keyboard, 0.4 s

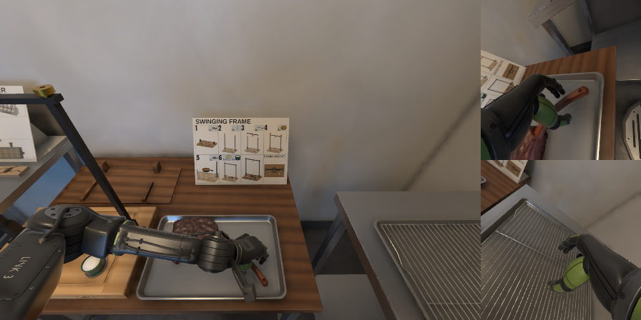R 576 404 75, 0 100 0, 9 0 100, 75, tips 15 2 124, 24 92 125, 6 92 126, -10 41 66, -22 39 59. L 33 635 255, 0 100 0, -79 0 -61, 45, tips 15 -17 124, 24 -77 125, 7 -77 125, -10 -40 66, -22 -39 60. Base. Head 0 41. Camera 1436, 0 65 76, 100 0 0

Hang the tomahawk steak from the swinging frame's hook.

L> f1 x10 thumb 0 -6 0 index 0 5 0 middle 0 5 0
